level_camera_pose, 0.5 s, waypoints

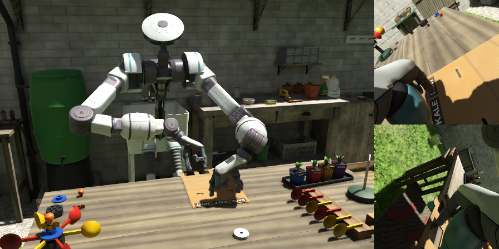R 49 652 1472, 16 84 -52, 97 -2 25, 37, tips 24 19 154, 21 97 155, 8 54 93. L 158 636 1177, 0 100 -3, 96 1 26, 68, tips 22 2 153, 22 -118 155, 8 -55 93. Base. Camera 1502, 0 28 96, 100 1 0
R512663618516584448597498525037t500500500i500500500m500500500 L540659544500600497596501526068t500500500i500500500m500500500 B500500500

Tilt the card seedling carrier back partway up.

R514663623515580442598498522038t497499500m501500500 L537661543500600498597501523068
